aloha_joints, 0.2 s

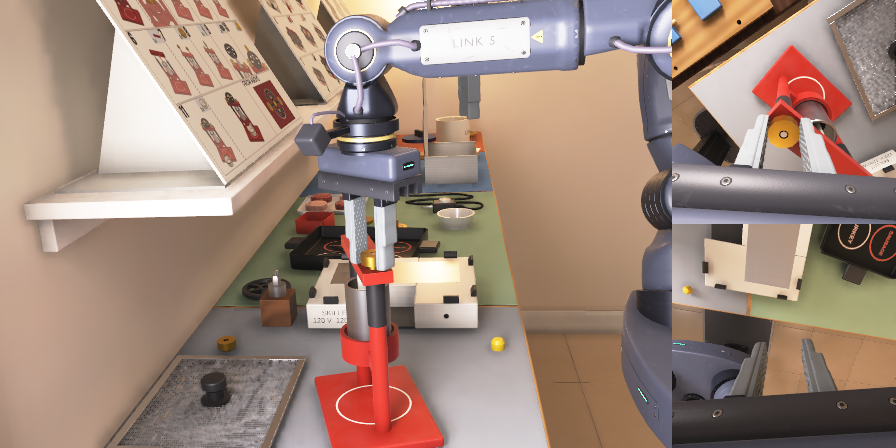R joints -5 7 11 77 -21 101 -2, 402 -247 319, 0 0 -100, 26 -97 0, 32. L joints -15 26 -12 67 -15 88 58, 522 246 234, 1 1 -100, 81 -59 0, 29. Torso joints 478. Base. Camera 430 1012 500, 16 -95 -28, -99 -15 -7
[-0.260, 0.459, -0.207, 1.165, -0.265, 1.542, 1.017, 0.26, -0.080, 0.116, 0.197, 1.349, -0.369, 1.763, -0.041, 0.29, 0.478, 0.000, 0.000, 0.000]

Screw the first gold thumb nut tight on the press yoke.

[-0.211, 0.448, -0.123, 1.175, -0.299, 1.553, 0.573, 0.19, -0.080, 0.114, 0.197, 1.351, -0.369, 1.763, -0.041, 0.29, 0.478, 0.000, 0.000, 0.000]
